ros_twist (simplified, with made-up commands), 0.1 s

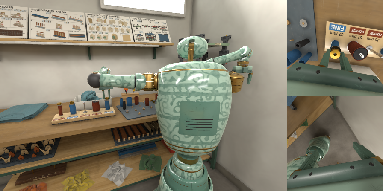R 319 -419 267, 0 0 -100, 0 -100 0, 110. L 336 596 137, 0 0 -100, -34 94 0, 30. Base. Camera -737 209 445, 96 7 -26, 7 -100 -1

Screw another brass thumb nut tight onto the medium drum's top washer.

right_twist: {linear: {x: 0.000, y: 0.000, z: 0.000}, angular: {x: 0.00, y: 0.00, z: 0.00}}
right_gripper: {position: 0.110}
left_twist: {linear: {x: 0.000, y: 0.000, z: 0.000}, angular: {x: 0.01, y: 0.00, z: -2.04}}
left_gripper: {position: 0.020}
cmd_vel: {linear: {x: 0.000, y: 0.000}, angular: {z: 0.00}}
